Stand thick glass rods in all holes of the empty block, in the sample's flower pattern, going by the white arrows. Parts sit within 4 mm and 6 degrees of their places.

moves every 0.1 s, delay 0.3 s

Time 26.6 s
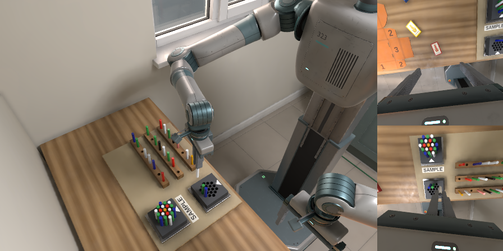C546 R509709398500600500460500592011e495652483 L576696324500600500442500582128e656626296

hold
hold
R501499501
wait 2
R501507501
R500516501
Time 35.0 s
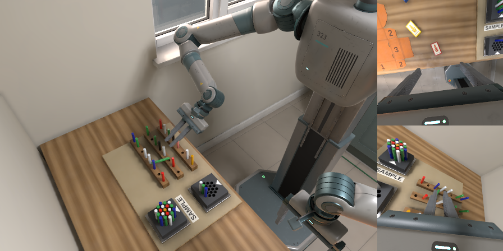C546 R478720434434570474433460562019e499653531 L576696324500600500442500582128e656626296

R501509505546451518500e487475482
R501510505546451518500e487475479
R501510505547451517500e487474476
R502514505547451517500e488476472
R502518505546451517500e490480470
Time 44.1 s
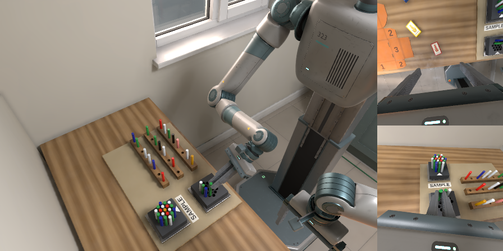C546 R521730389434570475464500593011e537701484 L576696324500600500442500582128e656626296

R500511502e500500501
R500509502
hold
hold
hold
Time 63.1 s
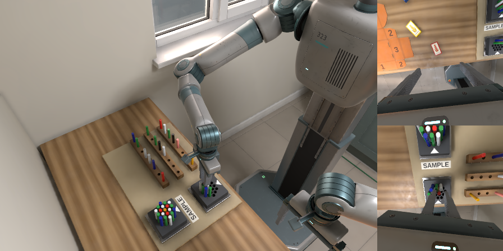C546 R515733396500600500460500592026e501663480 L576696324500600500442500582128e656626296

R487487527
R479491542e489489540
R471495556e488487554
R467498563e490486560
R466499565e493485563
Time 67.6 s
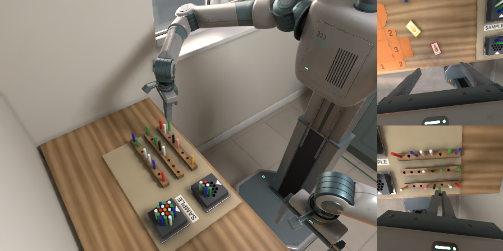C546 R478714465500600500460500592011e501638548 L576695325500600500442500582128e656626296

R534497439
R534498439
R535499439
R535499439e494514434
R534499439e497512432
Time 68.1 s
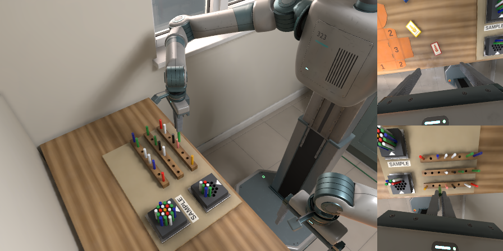C546 R490709442500600501460499592011e494642529 L576696324500600500442500582128e656626296

R533499440e500510433
R533499442e503509436
R530500448
R525500456
R519503467
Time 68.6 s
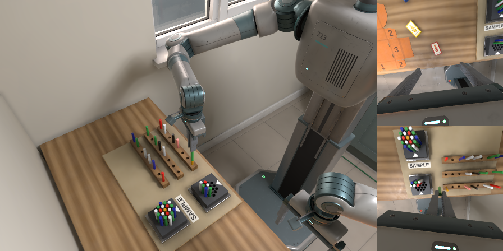C546 R504709416500600501460499592011e492648502 L576696324500600500442500582128e656626296

R513505479
R507505489
R503503496
R501501500
hold
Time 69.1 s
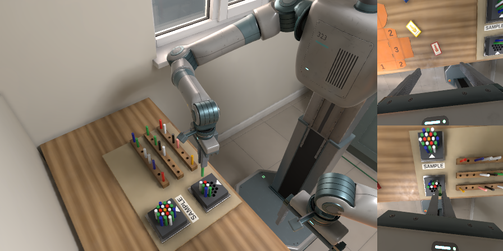C546 R513710400500600501460499592011e494651483 L576696324500600500442500582128e656626296

hold
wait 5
R500499503
hold
hold
hold
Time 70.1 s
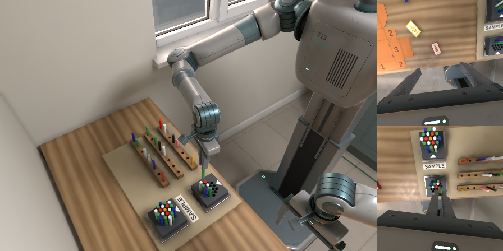C546 R513711399500600501460500592011e495651482 L576696324500600500442500582128e656626296

R500507501
R500516501
R500530501
R500538501
R500539501
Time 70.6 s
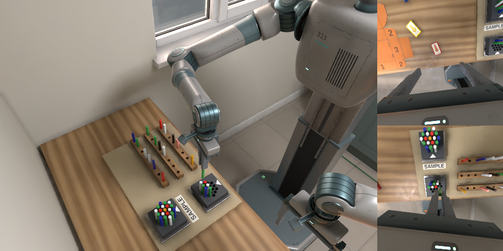C546 R513712400500600501460500592011e495652482 L576696324500600500442500582128e656626296

R500533501
R500525501
R501519501
R501516502
R501513502
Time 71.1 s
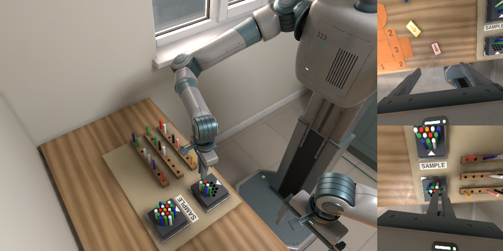C546 R513726399500600501460499592011e498658483 L576696324500600500442500582128e656626296

R500508501e501501498
hold
hold
hold
R500499502500500500515
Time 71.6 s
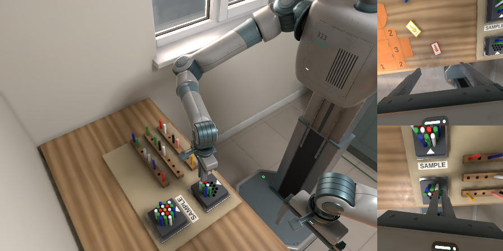C546 R513733399500600500460500592011e499662483 L576696324500600500442500582128e656626296

hold
hold
hold
R500498501
R498494503
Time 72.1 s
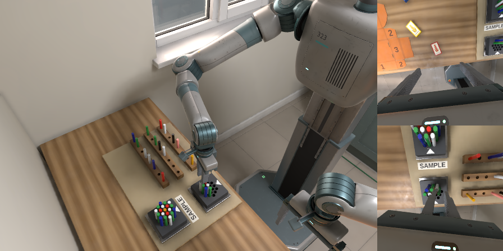C546 R513733399500600501460499592026e499661483 L576696324500600500442500582128e656626296

R495489507
R484488518
R474490530
R464494541
R459497547
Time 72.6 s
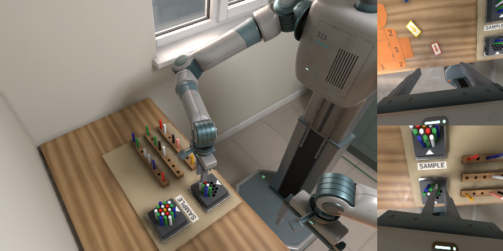C546 R512731400500600501460499592026e499660484 L576696324500600500442500582128e656626296

R456499549e492486546
R455499549e494485545
R455499549e496485544
R456499548e498486540
R457500547
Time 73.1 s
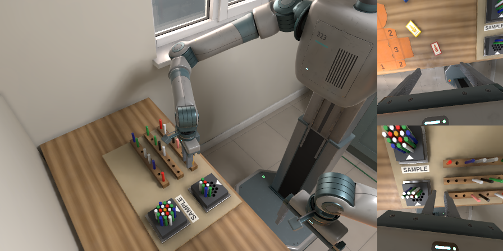C546 R496729417500600500460500592026e495656500 L576696324500600500442500582128e656626296

R459501545
R464505540
R470511533
R481517521
R490521512
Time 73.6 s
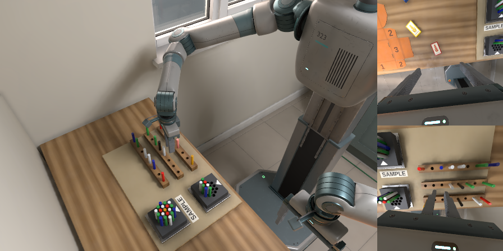C546 R478729436500600501460500592026e494650517 L576695324500600500442500582128e656626296

R497519505
R500514502
R500507500
hold
hold
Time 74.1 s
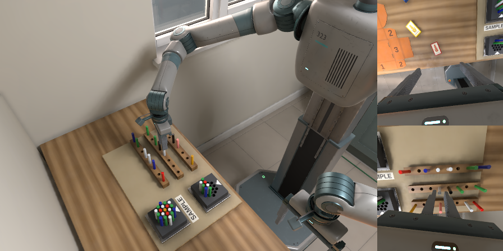C546 R471737443501600501460500592026e496651523 L576696324500600500442500582128e656626296

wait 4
R502499500
hold
hold
hold
R501499500500500500474
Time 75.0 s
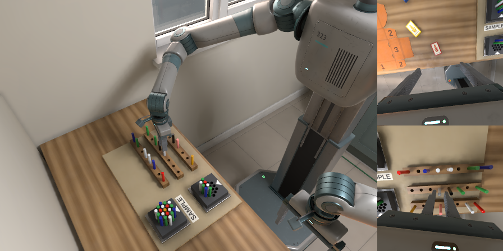C546 R471738443500600501460499592026e496652522 L576696324500600500442500582128e656626296

hold
hold
R501499501
R501498501
R501491501
R501482501
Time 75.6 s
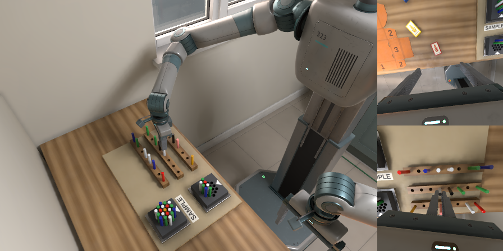C546 R471738443500600501460499592011e496652522 L576696324500600500442500582128e656626296

R501467501
R501454500e493480503
R505443496e491475500
R510439491e490475496
R522447480e490481485
R532459469
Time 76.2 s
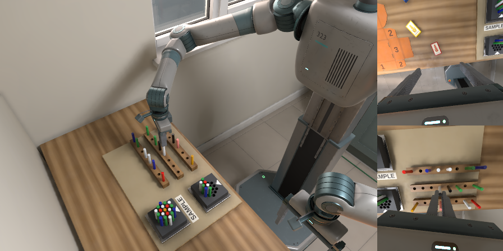C546 R471730443500600501460499592011e495648524 L576696324500600500442500582128e656626296

R542475459
R546487455
R549495453
R549498453
R549499453
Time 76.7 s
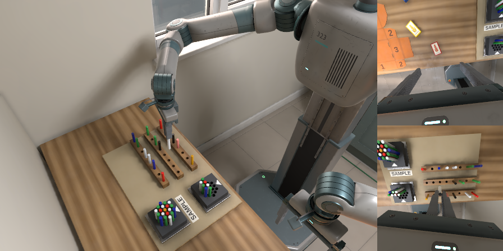C546 R480710434500600501460499592011e491641518 L576695324500600500442500582128e656626296

R549499453
R549500453e506510445
R549500453e508509444
R547499455e510507445
R544499457e512508448
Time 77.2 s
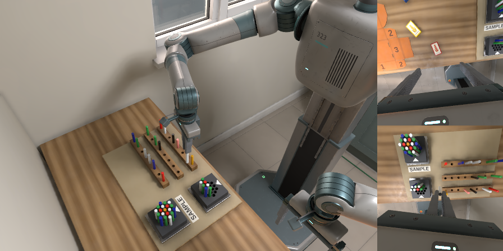C546 R500709414500600501460499592011e491647498 L576696324500600500442500582128e656626296

R538500464e512507455
R531502471
R521503481
R513504489
R506504496
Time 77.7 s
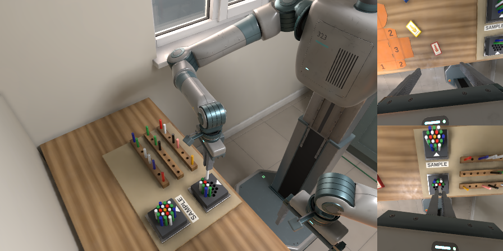C546 R519709395500600501460499592011e495650476 L576696324500600500442500582128e656626296

R503502499
hold
hold
hold
hold
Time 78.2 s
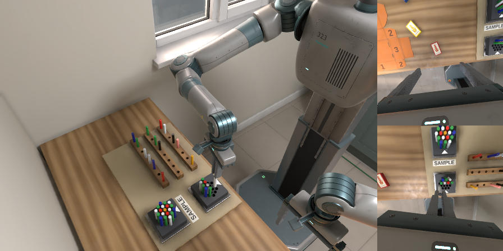C546 R524711390500600501460499592011e498652470 L576696324500600500442500582128e656626296

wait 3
R500500503
hold
hold
R500499502
hold
hold
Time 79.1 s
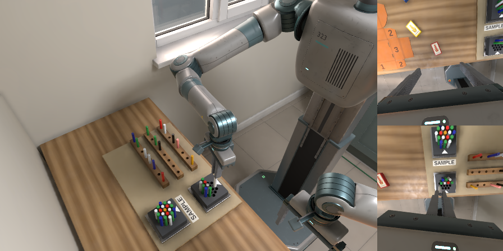C546 R524711390500600501460499592011e498652470 L576696324500600500442500582128e656626296

R500507501
R500516500
R500530501
R500538501
R500538501
R500533501
R500525501
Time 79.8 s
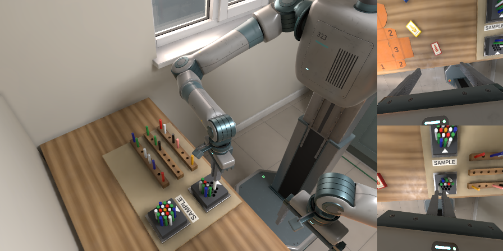C546 R524717390500600501460499592011e499654470 L576696324500600500442500582128e656626296

R501520502
R501516502
R500513502
hold
R500503501
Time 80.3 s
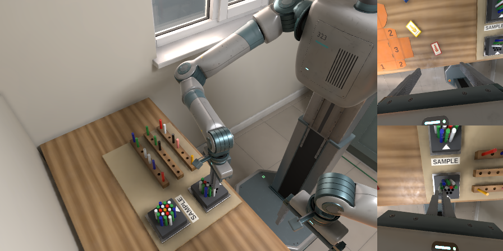C546 R524730390500600501460499592011e502661471 L576696324500600500442500582128e656626296

hold
hold
hold
R501499502500500500515
hold
hold
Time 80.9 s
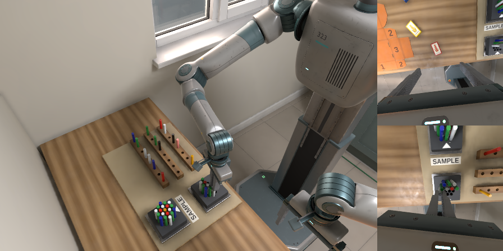C546 R524733390500600501460499592011e503663472 L576696324500600500442500582128e656626296

hold
R499498501
R496494502e496493500
R490489505
R475488511
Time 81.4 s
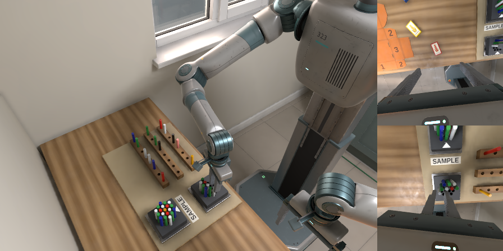C546 R524733390500600501460499592026e503663472 L576696324500600500442500582128e656626296

R460491517
R445494522
R439497525
R435498526
R435499526
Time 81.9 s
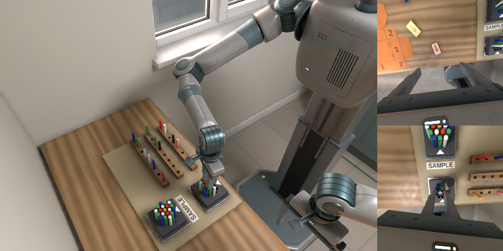C546 R515729393500600501460499592026e500659475 L576696324500600500442500582128e656626296

R436499525
R438500525e492486517
R445504522
R452509520
R468517514
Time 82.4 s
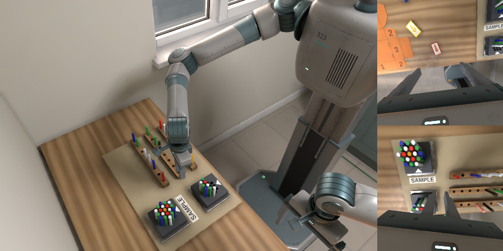C546 R489729403501600501460499592026e495654486 L576696324500600500442500582128e656626296

R481521509
R493520504
R498515502
R500508500
hold
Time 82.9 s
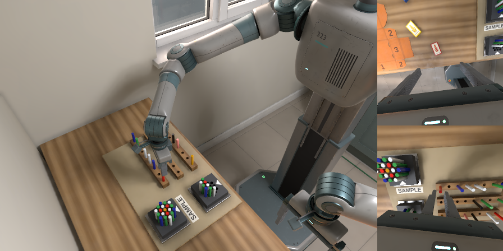C546 R473735409501600501460499592026e494652490 L576696324500600500442500582128e656626296

hold
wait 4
R502499501
hold
hold
R501499501
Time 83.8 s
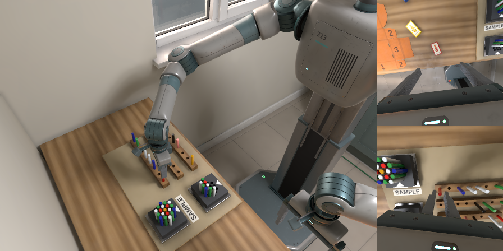C546 R472738409500600501460499592026e495654489 L576696324500600500442500582128e656626296

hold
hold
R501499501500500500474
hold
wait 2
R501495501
